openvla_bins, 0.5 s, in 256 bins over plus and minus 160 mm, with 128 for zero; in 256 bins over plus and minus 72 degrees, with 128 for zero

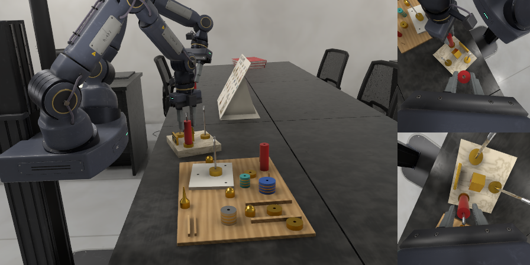R -41 -29 1298, 5 95 31, 79 -23 57, 41. L -23 -212 1426, -18 98 -7, -84 -12 52, 27. Base. Camera 483, -6 -95 -31

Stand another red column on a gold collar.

123 94 79 128 129 128 94 88 126 97 128 128 128 47 128 128 128
